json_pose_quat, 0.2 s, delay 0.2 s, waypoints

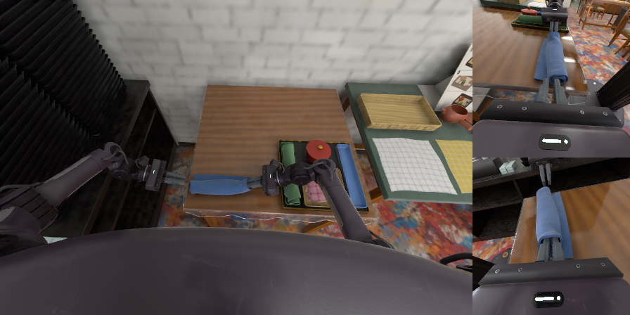R 402 -26 730, -3 87 -50, 100 -1 -8, 5. L 401 236 740, 0 -91 -41, -100 -1 2, 10. Base. Head 3 60. Camera 121 5 1432, 50 2 -87, 5 -100 0
{"right": {"position": [0.402, -0.026, 0.730], "rotation": [0.375, -0.631, -0.593, -0.330], "gripper": 0.005}, "left": {"position": [0.401, 0.236, 0.740], "rotation": [0.388, 0.598, -0.588, 0.382], "gripper": 0.010}, "base": [0.000, 0.000, 0.000], "head": [0.051, 1.048]}

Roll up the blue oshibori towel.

{"right": {"position": [0.403, -0.027, 0.730], "rotation": [0.373, -0.630, -0.594, -0.332]}, "left": {"position": [0.399, 0.236, 0.744], "rotation": [0.367, 0.584, -0.612, 0.386], "gripper": 0.016}, "base": [0.000, -0.001, 0.000]}
